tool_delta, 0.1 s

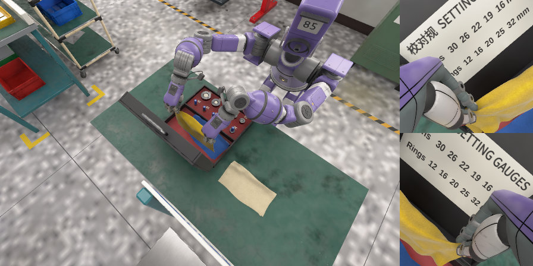R -109 733 486, 0 100 0, -54 0 -84, 0, tips 15 40 125, 22 52 126, 3 50 125, -12 47 121. L 38 733 351, 0 100 0, 77 0 64, 0, tips 15 -39 125, 23 -51 126, 5 -50 125, -12 -47 122. Base. Camera 919, -1 89 45, 100 1 0

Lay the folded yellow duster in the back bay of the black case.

R500500500t502520492i498488496m501496497r500501500 L500500500t502481493i497512495m500504498r500500500 B500500500
